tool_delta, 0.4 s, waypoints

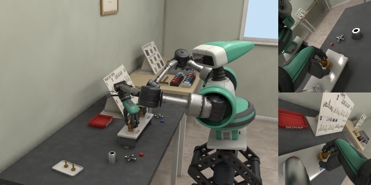R 37 706 1684, -1 100 0, -37 0 93, 35, tips 15 22 124, 24 72 126, 7 71 125, -10 40 66, -22 39 59. L -33 706 1487, 0 100 0, -67 0 74, 34, tips 15 -22 124, 24 -72 126, 7 -71 125, -10 -40 66, -22 -39 60. Base. Camera 812, 1 33 94, 100 -2 0

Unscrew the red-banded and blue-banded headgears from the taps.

R500501501500499500495t500503500i500495499m500497500r500500500l500500500 L500500500500500500497t500498501i500504500m500502501r500500500l500500500
